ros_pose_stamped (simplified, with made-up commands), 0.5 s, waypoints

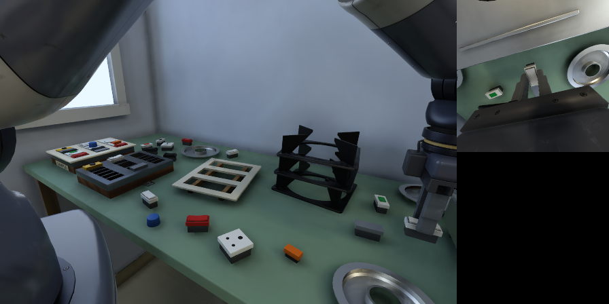R 617 -172 867, 0 0 -100, -91 -42 0, 21. Base. Camera 182 -241 1085, 53 79 -32, 83 -56 1
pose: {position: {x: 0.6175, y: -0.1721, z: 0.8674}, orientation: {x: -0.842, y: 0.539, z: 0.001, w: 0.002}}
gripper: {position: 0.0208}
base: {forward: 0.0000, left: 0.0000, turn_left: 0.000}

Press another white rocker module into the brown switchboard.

pose: {position: {x: 0.5733, y: -0.0738, z: 0.9338}, orientation: {x: -0.906, y: 0.423, z: 0.003, w: 0.002}}
gripper: {position: 0.0128}
base: {forward: -0.0002, left: 0.0001, turn_left: 0.000}
